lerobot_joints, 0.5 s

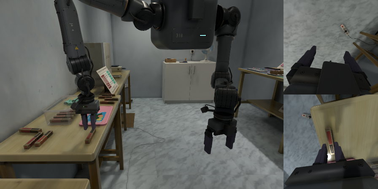R joints -32 113 -50 119 -6 -10 -58, 132 -533 56, 0 -1 -100, -28 -96 1, 25. L joints 8 -6 -38 86 -1 -96 40, 391 -38 14, 0 0 -100, 0 -100 0, 94. Torso joints 440. Base. Camera 836 -485 408, -92 27 -29, 28 96 -1
{"right_j1.pos": -31.5, "right_j2.pos": 112.7, "right_j3.pos": -50.4, "right_j4.pos": 119.1, "right_j5.pos": -6.0, "right_j6.pos": -10.0, "right_j7.pos": -58.3, "right_grip.pos": 27, "left_j1.pos": 7.6, "left_j2.pos": -6.2, "left_j3.pos": -38.3, "left_j4.pos": 86.5, "left_j5.pos": -1.2, "left_j6.pos": -96.3, "left_j7.pos": 39.9, "left_grip.pos": 100, "t1.pos": 439.8, "forward.pos": 0.0, "left.pos": 0.0, "turn_left.pos": 0.0}

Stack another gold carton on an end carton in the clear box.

{"right_j1.pos": -33.2, "right_j2.pos": 105.2, "right_j3.pos": -46.1, "right_j4.pos": 114.2, "right_j5.pos": -10.0, "right_j6.pos": -11.4, "right_j7.pos": -60.9, "right_grip.pos": 35, "left_j1.pos": 7.6, "left_j2.pos": -6.2, "left_j3.pos": -38.3, "left_j4.pos": 86.5, "left_j5.pos": -1.2, "left_j6.pos": -96.3, "left_j7.pos": 39.9, "left_grip.pos": 100, "t1.pos": 439.9, "forward.pos": -0.1, "left.pos": 0.0, "turn_left.pos": 0.0}
